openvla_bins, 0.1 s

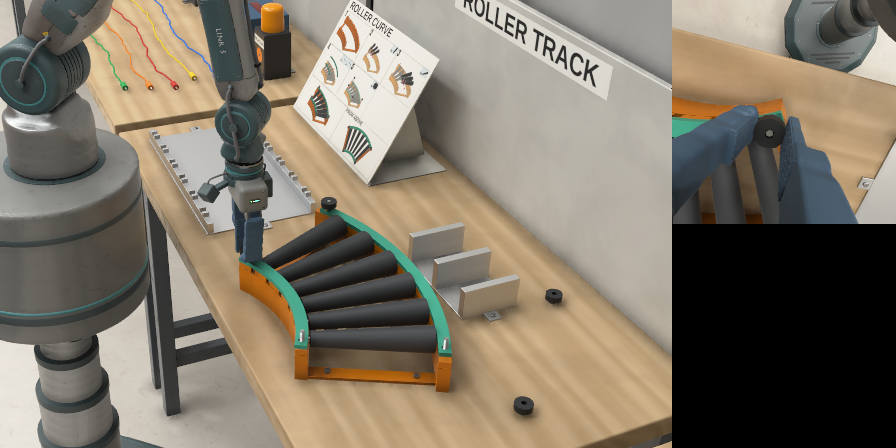R -157 39 1654, -4 85 53, -36 -50 79, 26. Base. Camera 1838, 3 -85 -52

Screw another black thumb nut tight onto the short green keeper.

131 128 128 127 167 152 2 128 128 128
